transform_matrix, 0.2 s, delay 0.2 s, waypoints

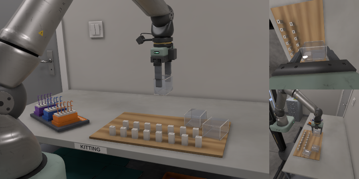R 550 -195 161, 1 0 -100, 100 -4 1, 77. Base. Camera -342 -499 359, 88 41 -23, 41 -91 -5
matrix: 0.042 0.999 0.005 0.550 0.999 -0.042 0.000 -0.195 0.000 0.005 -1.000 0.161; gripper: 0.077
base: 0.000 0.000 0.000

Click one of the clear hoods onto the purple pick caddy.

matrix: 0.094 0.996 -0.003 0.538 0.996 -0.094 -0.001 -0.083 -0.001 -0.003 -1.000 0.172; gripper: 0.074
